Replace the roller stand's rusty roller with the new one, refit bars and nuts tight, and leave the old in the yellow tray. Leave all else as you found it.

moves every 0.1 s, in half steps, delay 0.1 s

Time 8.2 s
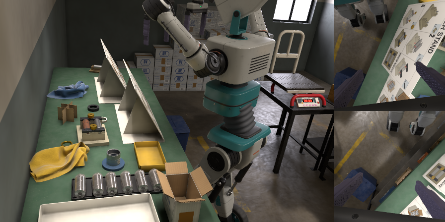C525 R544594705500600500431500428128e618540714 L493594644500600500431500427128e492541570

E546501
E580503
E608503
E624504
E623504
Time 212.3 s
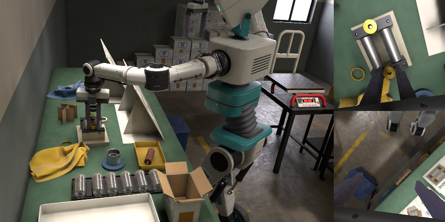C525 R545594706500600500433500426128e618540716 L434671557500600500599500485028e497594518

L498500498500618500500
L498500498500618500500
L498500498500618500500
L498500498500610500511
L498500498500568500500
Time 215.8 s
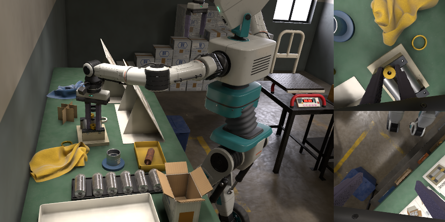C525 R545594706500600500433500426128e618541716 L434671557500600500401499516028e498594518

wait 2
L500500500500550500500
L500500500500600500500
L500500500500616500500
L500500500500616500500
L500500500500618500500
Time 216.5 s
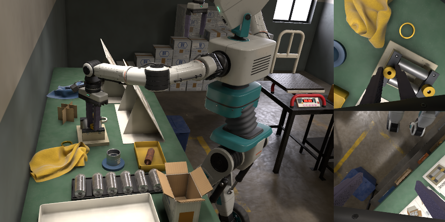C525 R545594706500600500433500426128e618541716 L434671557500600500434499575028e497594518

L502500500500618500500
L502500500500618500500
L502500500500618500500
L502500498500618500500
L502500498500618500500
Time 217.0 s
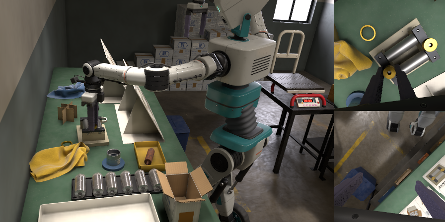C525 R545594706500600500433500426128e618541716 L433671557500600500528500596028e497594518

L500500498500618500500
L500500498500618500500
L500500498500618500500
L500500498500618500500
L500500498500618500500
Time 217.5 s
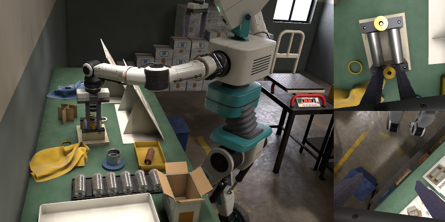C525 R545594706500600500433500426128e618541716 L434671557500600500600500507028e497594518

L500500498500618500500
L500500498500616500500
L498500498500616500500
L498500498500618500500
L498500498500610500511
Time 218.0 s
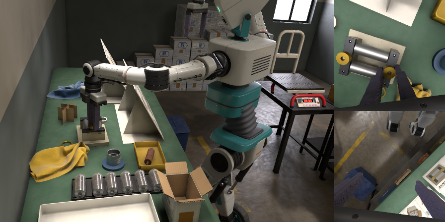C525 R545594706500600500433500426128e618541716 L434671557500600500551500414028e497594518

L498500498500568500500
L498500500500524500500
L498500500500504500500
hold
hold
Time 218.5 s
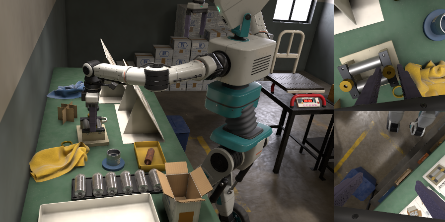C525 R545594706500600500433500426128e618541716 L434671557500600500512500401039e497594518

L500500500500492500500
L500500500500450500500
L500500500500406500500
L500500500500386500500
L500500500500384500500
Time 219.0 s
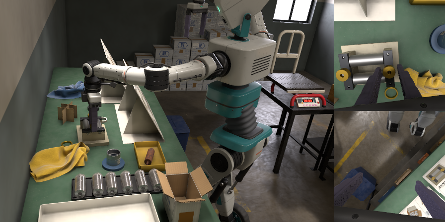C525 R545594706500600500433500426128e618541716 L434671557500600500556500417039e497594518

L500500500500382500500
L500500500500382500500
L500500500500382500500
L500500500500382500500
L500500502500382500500
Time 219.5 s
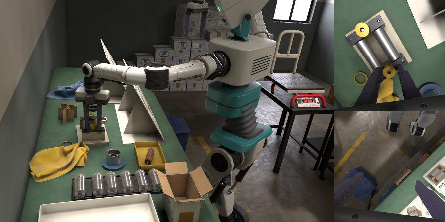C525 R545594706500600500433500426128e618541716 L434671557500600500600500501039e497594518

L500500502500382500500
L500500500500384500500
L500500500500384500500
L500500500500382500500e500506498
L500500500500382500500
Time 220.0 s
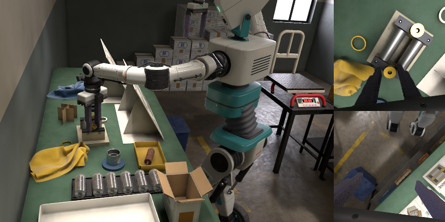C525 R545594706500600500433500426128e618541715 L434671557500600501534499594039e497594518

L500500500498382500500
L500500500498382500500
L500500500500382500500
L500500500500382500500
L500500500500382500500
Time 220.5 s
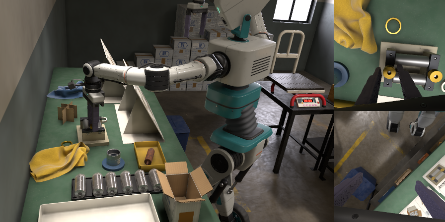C525 R545594706500600500433500426128e618541715 L434671557500600500430500572039e497594518

L500500500500392500461
L500500500500432500500
hold
hold
L500500500500500500500
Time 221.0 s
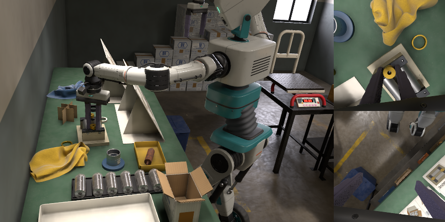C525 R545594706500600500433500426128e618541715 L434671557500600500401500516028e497594518

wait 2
L500500500500550500500
L500500500500598500500
L500500500500616500500
L500500500500618500500
L500500500500618500500
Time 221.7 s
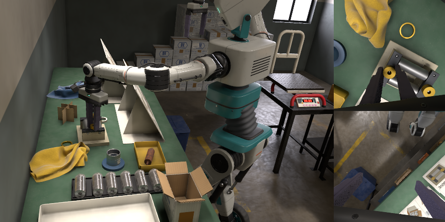C525 R545594706500600500433500426128e618541715 L434671557500600500434500575028e497594518

L500500500500618500500
L500500500500618500500
L500500500500618500500
L500500500500618500500
L500500498500618500500
